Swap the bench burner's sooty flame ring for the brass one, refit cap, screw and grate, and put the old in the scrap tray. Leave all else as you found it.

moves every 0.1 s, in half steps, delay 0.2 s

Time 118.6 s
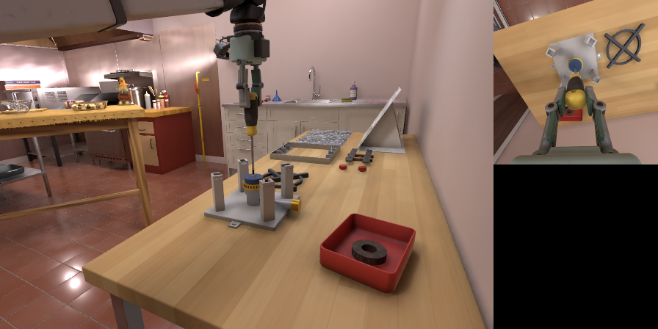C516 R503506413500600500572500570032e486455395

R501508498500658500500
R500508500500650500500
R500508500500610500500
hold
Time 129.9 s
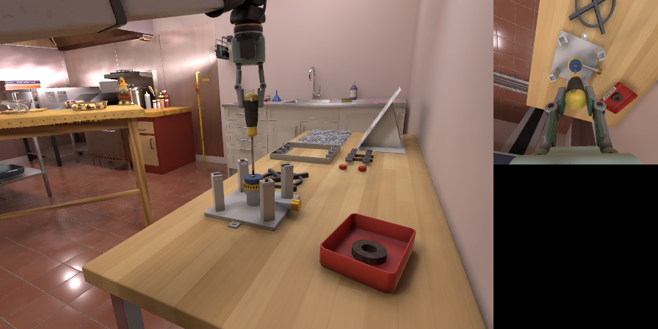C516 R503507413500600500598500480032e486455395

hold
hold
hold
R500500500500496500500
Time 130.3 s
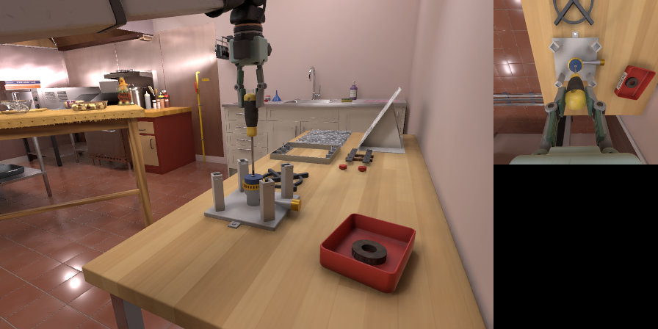C516 R503507413500600500589500455032e486455395

R500494500500482500500
R500492500500444500500
R500492500500406500500
R499496502500378500500
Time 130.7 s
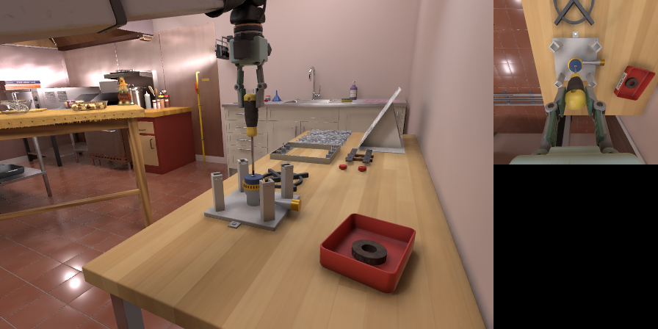C516 R503507413500600500591500458032e486455395

R501500503500366500500
R499500502500360500500
R499500502500358500500
R499500502500358500500
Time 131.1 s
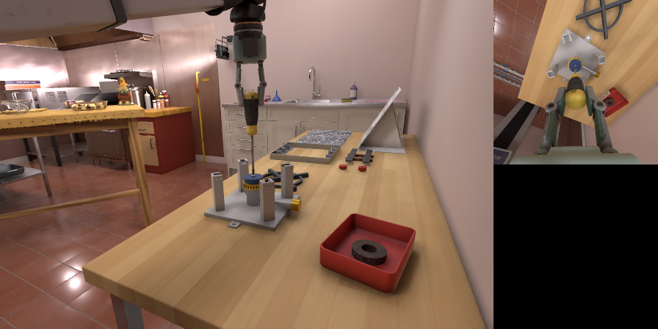C516 R503506413500600500599500515032e486454395

R499500502500358500500
R498498499500358500500
R498498499500358500500
R498498499500358500500
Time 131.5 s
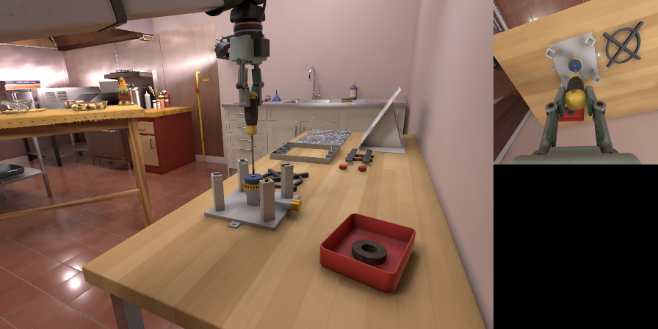C516 R503506413500600500558500581032e486454395

R498500499500358500500
R498500499500358500500
R498500499500360500500
R500500500500360500500
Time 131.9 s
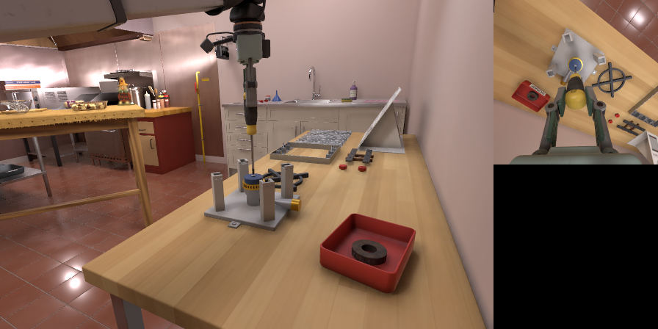C516 R502506413500600500482500598032e486454395

R500502500500366500500
R500508500500406500500
R500514500500458500500
R500514500500530500500
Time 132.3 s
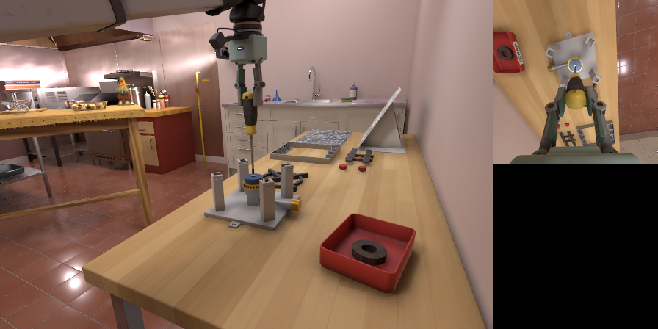C516 R502506413500600500418500557032e486454395

R500510500500588500500
R502510501500626500500
R502510501500642500500
R502510501500648500500
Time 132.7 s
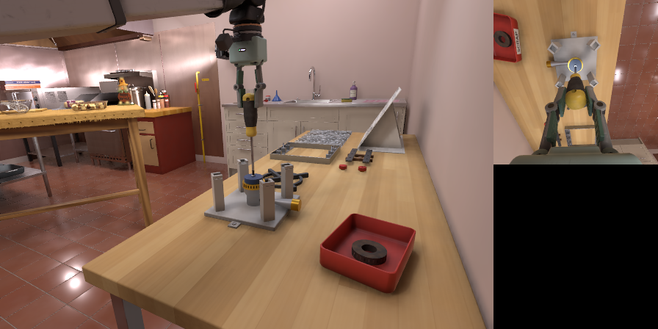C516 R502507413500600500417500556032e486455395

R502510501500652500500
R502510501500652500500
R502510501500648500500
R502510501500628500500
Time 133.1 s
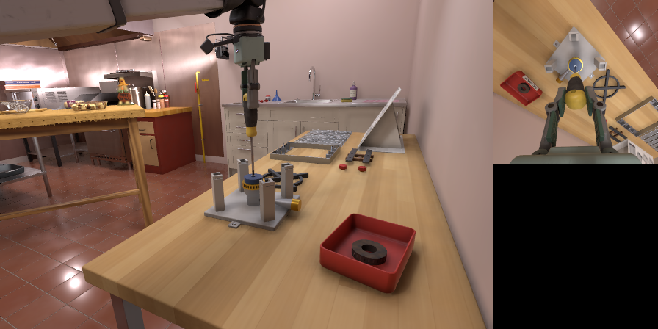C516 R502507413500600500482500598032e486455395

R502510501500608500500
R502510501500592500500
R502510501500580500500
R502510501500558500500
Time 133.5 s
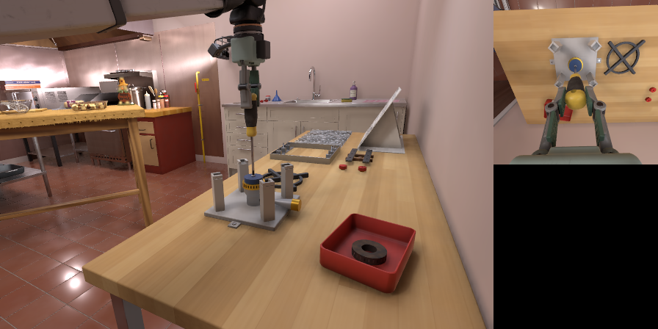C516 R503507413500600500552500585032e486455395

hold
hold
hold
hold
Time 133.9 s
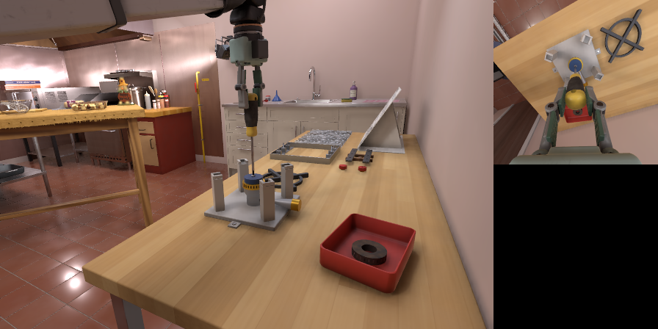C516 R503507413500600500577500564032e486455395

R500510500500508500500
hold
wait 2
R502500501500500500500
R502488501500496500500
